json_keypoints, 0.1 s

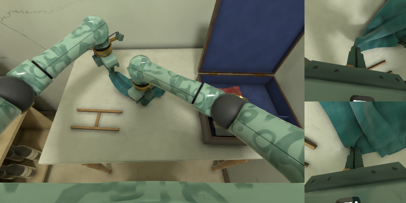R 475 38 13, 0 0 -100, 74 -68 0, 2. L 582 178 88, 7 0 -100, -80 -60 -6, 2. Base. Head 0 58. Camera 132 0 567, 53 0 -85, 0 -100 0
{"right": {"points": [475.0, 37.5, 133.3, 467.4, 45.0, 13.3, 483.3, 30.4, 13.3]}, "left": {"points": [573.1, 177.7, 207.5, 573.1, 171.2, 87.2, 590.7, 184.5, 88.5]}, "base": [0.0, 0.0, 0.000], "head": [0.001, 1.013]}

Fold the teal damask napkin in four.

{"right": {"points": [475.4, 36.8, 130.7, 467.1, 44.8, 10.7, 484.2, 29.0, 10.8]}, "left": {"points": [573.6, 177.9, 207.2, 572.7, 170.7, 86.8, 591.9, 185.2, 88.2]}}
